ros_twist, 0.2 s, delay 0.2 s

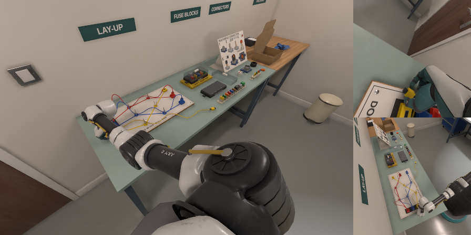R 635 -224 26, 5 -34 -94, 46 84 -28, 18, tips 15 22 125, 15 68 125, 6 43 75, -10 40 66, -22 39 60. Base. Head -52 45. Camera 43 -67 680, 43 -55 -72, -79 -62 0

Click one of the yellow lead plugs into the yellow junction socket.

twist: {linear: {x: 0.000, y: 0.000, z: 0.000}, angular: {x: 0.00, y: 0.00, z: 0.00}}
gripper: {position: 0.015}
thumb: {thumb_x: -0.001, thumb_y: 0.019, thumb_z: -0.002}
index: {index_x: 0.002, index_y: -0.009, index_z: 0.000}
middle: {middle_x: 0.000, middle_y: 0.000, middle_z: 0.000}
ring: {ring_x: 0.000, ring_y: 0.000, ring_z: 0.000}
little: {little_x: 0.000, little_y: 0.000, little_z: 0.000}
cmd_vel: {linear: {x: 0.000, y: 0.000}, angular: {z: 0.00}}
head: {pan: 0.00, tilt: 0.00}
